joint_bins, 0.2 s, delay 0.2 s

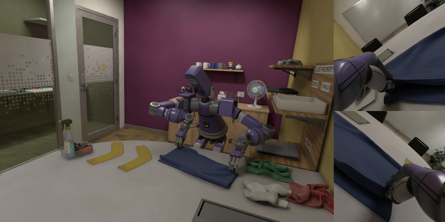R joints 123 31 -103 137 35 -98 110, 449 -42 36, 14 -1 -99, 99 -4 14, 0, tips 15 47 122, 24 58 126, 3 57 125, -13 51 122. L joints 44 69 -14 113 38 -41 37, 577 355 39, 37 -2 -93, -93 4 -38, 0, tips 15 -40 125, 22 -52 126, 6 -50 126, -13 -47 122. Torso joints 269. Base. Camera 1703 565 617, -84 -49 -22, -52 86 4

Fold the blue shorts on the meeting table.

132 127 125 129 130 129 131 5 125 101 138 129 146 134 127 139 131 128 135 128 126 129 129 130 127 128 130 0 125 155 140 129 106 135 128 115 132 128 121 128 127 128 128 128
